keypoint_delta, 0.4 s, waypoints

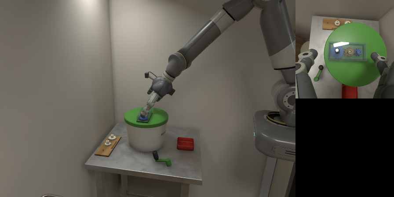R 0 371 976, -52 84 17, 22 -6 97, 137, tips 0 -81 176, 30 125 157, 0 79 179, -30 119 162. Camera 612, 0 32 95, 100 0 0

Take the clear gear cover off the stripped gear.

R490532517503499507495501490t500506500i500500500m500496499r500506494
